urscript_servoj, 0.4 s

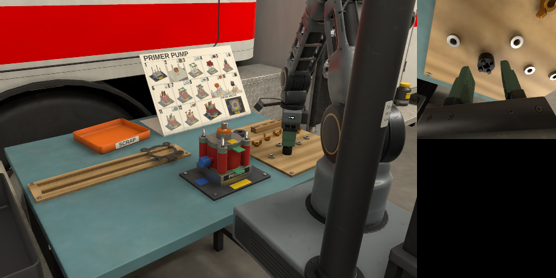R joints 25 25 120 0 34 -73, 411 -162 50, 1 0 -100, 75 -67 1, 44. Torso joints 509. Base. Camera -316 539 466, 80 -46 -39, -49 -87 1
servoj([0.4330, 0.4342, 2.1017, 0.0008, 0.5989, -1.2762])
rq_move(136)
set_torso([0.509])
set_base([0.000, 0.000, 0.0000])

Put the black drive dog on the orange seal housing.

servoj([0.4302, 0.5031, 2.1005, 0.0000, 0.5318, -1.2642])
set_base([0.000, 0.000, 0.0001])
